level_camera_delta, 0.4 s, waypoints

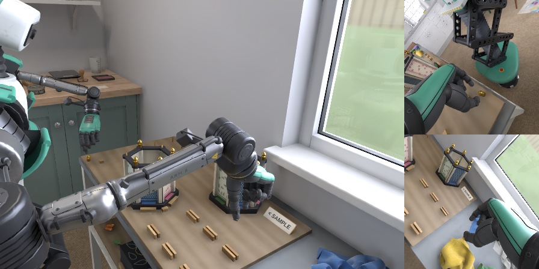R 98 392 554, 1 100 -1, 54 0 84, 16, tips 15 25 124, 15 69 125, 7 43 74, -10 40 66, -21 39 60. L -442 564 1177, 0 100 0, -7 0 100, 16, tips 15 -25 124, 15 -69 125, 6 -43 74, -10 -40 66, -22 -39 60. Base. Camera 637, 2 38 92, 100 -4 0

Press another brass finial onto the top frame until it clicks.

R500500500500500500499t500500500i500500500m500500500r500500499l500500500 L499506501501500501501t500499500i499500500m500500500r500500499l500500500 B500500500
